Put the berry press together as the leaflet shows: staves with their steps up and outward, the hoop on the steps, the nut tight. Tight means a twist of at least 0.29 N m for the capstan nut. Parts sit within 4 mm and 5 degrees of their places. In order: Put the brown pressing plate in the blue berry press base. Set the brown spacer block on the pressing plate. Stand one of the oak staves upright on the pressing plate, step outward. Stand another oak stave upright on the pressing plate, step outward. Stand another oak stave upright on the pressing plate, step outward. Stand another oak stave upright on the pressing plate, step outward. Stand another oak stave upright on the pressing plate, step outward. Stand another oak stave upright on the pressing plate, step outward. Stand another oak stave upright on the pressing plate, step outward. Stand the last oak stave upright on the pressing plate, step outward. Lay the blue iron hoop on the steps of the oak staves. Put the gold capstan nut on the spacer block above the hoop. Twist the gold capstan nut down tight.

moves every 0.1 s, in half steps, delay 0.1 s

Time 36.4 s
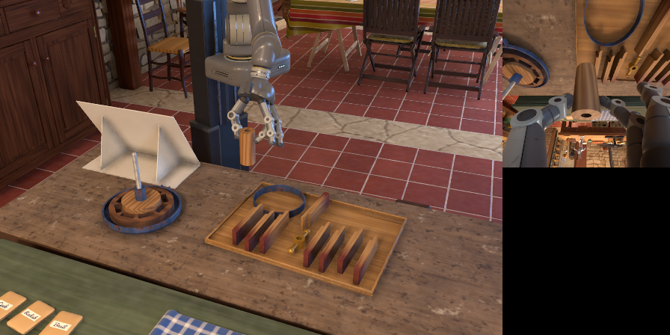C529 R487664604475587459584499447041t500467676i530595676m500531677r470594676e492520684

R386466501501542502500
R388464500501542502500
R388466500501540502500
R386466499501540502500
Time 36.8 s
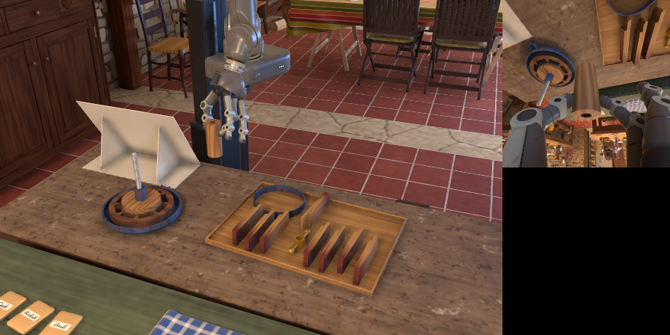C529 R462657604463588469564499423041t500467676i530595676m500531678r470594676e487519687

R386466499501540502500
R386468501501540502500
R388474500501540502500
R386480499500540500500
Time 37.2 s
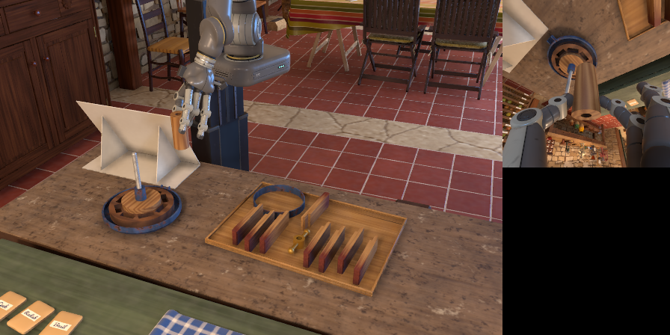C529 R436650604456588482538500407041t500467676i530595676m500531678r470594676e482520685

R388490500498540501500
R391500501499538503500e449522465
R406508500501530502500e438524471
R422514501501522502500e442522478
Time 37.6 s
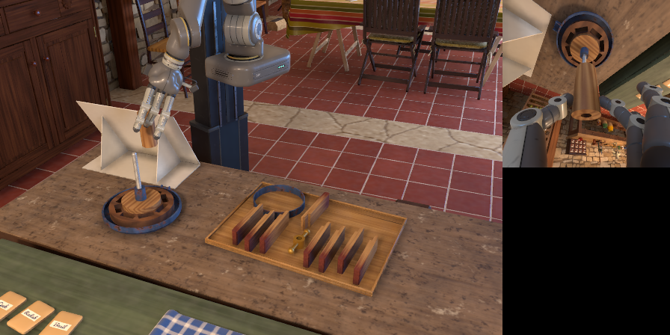C529 R413650604452588495511500401041t500467676i530595676m500531678r470594676e471525678

R449516501498514501500e454518485
R471512501498508501500e468512494
R487506500e483506497
hold
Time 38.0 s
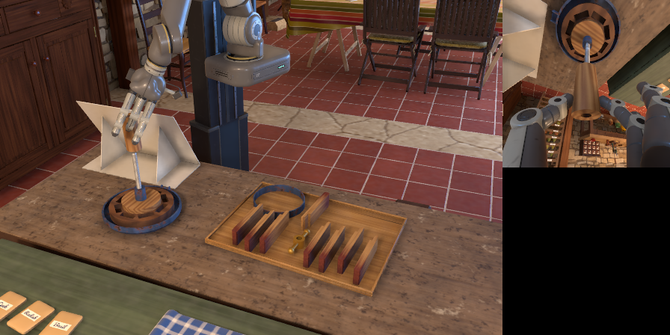C529 R405653605452588498503500400041t500467676i530595676m500531678r470594676e463528676

hold
hold
R503504501498500501500
R504508503496500502500
